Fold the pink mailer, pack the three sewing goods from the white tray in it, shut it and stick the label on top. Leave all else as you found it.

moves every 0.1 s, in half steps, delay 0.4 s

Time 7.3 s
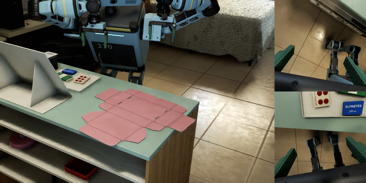C526 R449640673501600500402501522110e374596684 L538626672499600500402499520110e603587711

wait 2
B501503499
B501506498
B501508497
B502511496
B503514496
B504516495
B504518494
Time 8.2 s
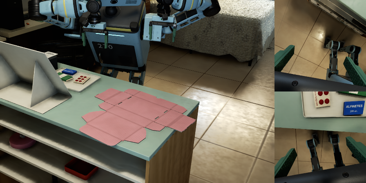C526 R449640672501600500402501522110e375596684 L538626672499600500402500521110e604587710

B504521493
B504523492
B505525491
B506527490
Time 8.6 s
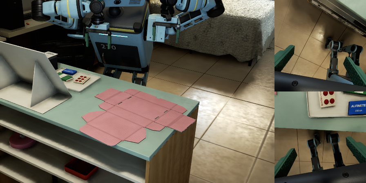C526 R454640670501600500403501524110e379596683 L543626668499600500402499522110e608587706

B506529490
B507531490
B507533489
B507535488
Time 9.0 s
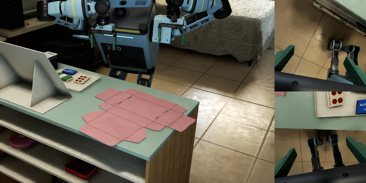C526 R462640666501600500403501526110e386596681 L551626662499600500403499525110e616587699

B507536488
B508536488
B508537487
B508538487
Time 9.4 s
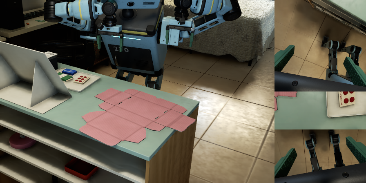C526 R470640662501600500404501529110e396596678 L559626655499600500404499527110e627587689

B508540487
B509540487
B509540486
B508540486
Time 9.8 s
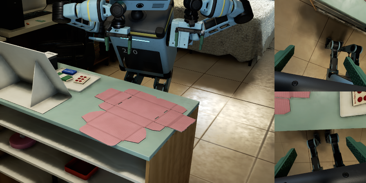C526 R482640654501600500406501533110e408596674 L571626644499600500405499531110e639587677

B508540486
B508539487
B508539487
B508538487
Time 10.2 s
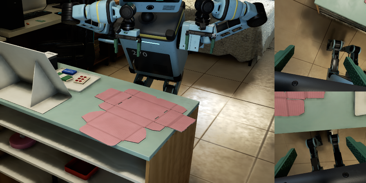C526 R493640647501600500407501536110e421596670 L581626634499600500406499535110e651587663

B508538487
B508537487
B508535488
B507534489
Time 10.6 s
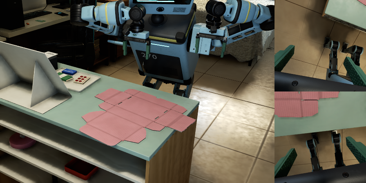C526 R506640639501600500409501540110e433596665 L593626621499600500408499539110e663587648

B507532489
B506531489
B506529490
B506527491
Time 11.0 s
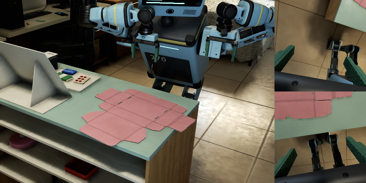C526 R516640631501600500410501544110e444596660 L602626610499600500409499542110e673587634

B505525492
B505523492
B504521493
B504518494
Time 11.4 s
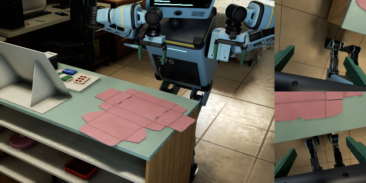C526 R524640624501600500412501547110e454596655 L610626601499600500411499545110e682587622

B503516495
B503513495
B502510496
B501508497
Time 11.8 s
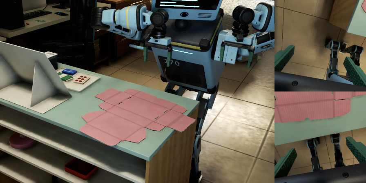C526 R530640619501600500413501549110e461596651 L615626594499600500412499547110e688587613

B501505498
B501503499
hold
hold
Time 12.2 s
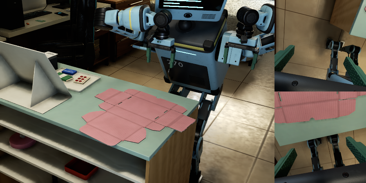C526 R533640616501600500413501550110e465596649 L618626590499600500413499548110e691587608

hold
hold
R503500501501502497500
R509500503503504493500
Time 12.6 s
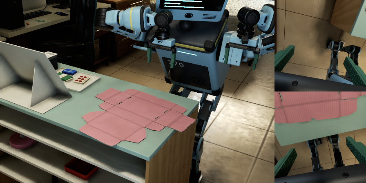C526 R533640616501600500413501550110e466596649 L619626589499600500413499549110e692587606

R516500506505506489500
R524498508508508483500
R534496511511512476500e491512501
R542492513513518470500e491510504
R548484514517520465500e491516501
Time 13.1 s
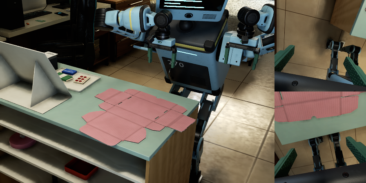C526 R535640616504600501414503552110e465597649 L619626589499600500413499549110e692587606

R552476513524524460500e486528500
R557466513528528455500e486530500
R558454512533532452500e487528502
R558440507538534448500e483532504
